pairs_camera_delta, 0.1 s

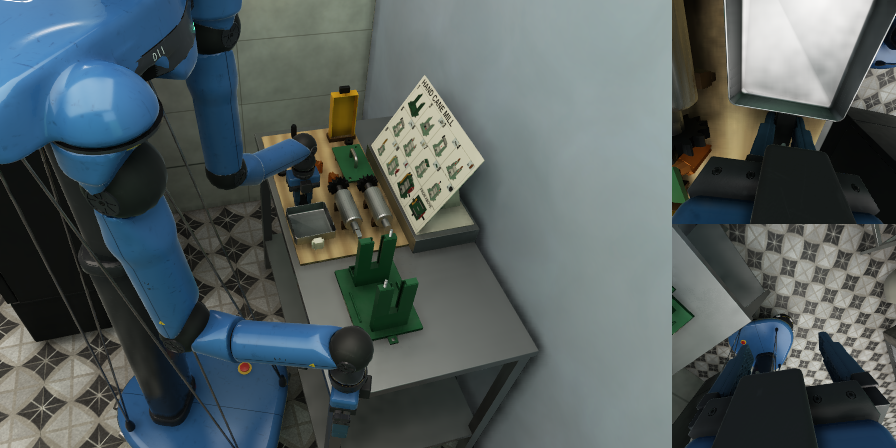R 13 360 1074, -6 68 73, -12 73 -68, 94. L -106 -71 1720, -6 68 73, -95 18 -24, 27. Base. Camera 1253, 6 -68 -73

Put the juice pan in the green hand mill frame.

R: position x=+0 y=+0 z=+0 | L: position x=+0 y=+0 z=+0 rotation rx=+0.1 ry=+0.0 rz=+0.0 grip=-27 | base forward=+0 left=+0 turn_left=+0.0
